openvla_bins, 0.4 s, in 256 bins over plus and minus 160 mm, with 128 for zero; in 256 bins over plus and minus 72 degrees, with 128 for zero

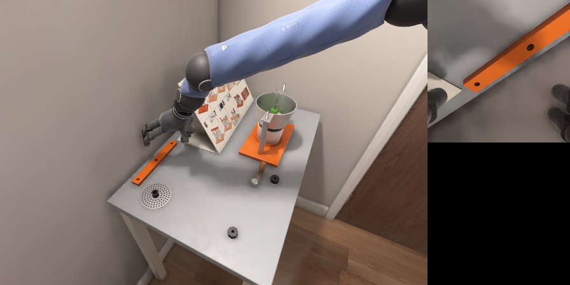R -172 -20 825, -42 40 82, -87 9 -49, 124, tips 0 -74 177, 15 73 178, -15 72 179. Base. Camera 618, -1 -74 -68

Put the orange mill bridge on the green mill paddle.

124 131 126 128 122 123 208 128 128 128 128 128 128 128 129 127 128 128 128
